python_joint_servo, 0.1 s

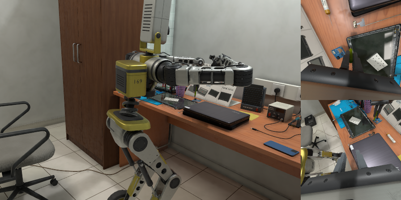R joints 98 54 -90 118 -60 54 -32, 378 -55 997, 0 71 -71, 100 0 0, 30. L joints 86 28 -88 53 -94 90 102, 588 243 857, -2 2 -100, -97 24 2, 10. Torso joints 340. Base. Camera -632 -1185 1320, 48 83 -29, 87 -49 4
right.servo_j([1.718, 0.947, -1.563, 2.067, -1.045, 0.947, -0.561])
right.gripper.move(0.030)
left.servo_j([1.501, 0.483, -1.529, 0.923, -1.641, 1.566, 1.772])
left.gripper.move(0.010)
torso.move(0.340)
base.move(0.000, 0.000, 0.000)

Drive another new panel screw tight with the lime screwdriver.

right.servo_j([1.718, 0.945, -1.562, 2.065, -1.044, 0.948, -0.562])
left.servo_j([1.500, 0.486, -1.534, 0.930, -1.639, 1.557, 1.248])
left.gripper.move(0.000)
